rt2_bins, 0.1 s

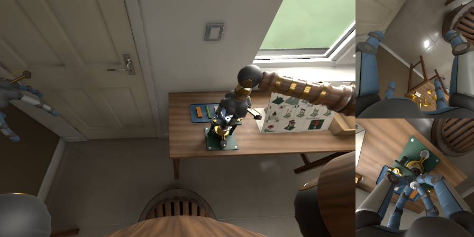R 514 -282 186, 0 0 -100, 17 99 0, 20, tips 0 -19 179, 20 0 179, 0 21 179, -20 0 178. L 500 609 315, 0 0 -100, 0 -100 0, 195, tips 0 110 179, 110 0 179, 0 -110 179, -110 0 179. Base. Camera 105 -3 855, 54 -3 -84, -5 -100 0

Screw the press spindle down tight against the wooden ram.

0 129 128 128 128 128 92 248 128 128 128 128 128 128 128 128 128 128 128 128 128 128 128 128 128 128 0 128 128 128 128 128 128 128 128 128 128 128 128 128 128 128
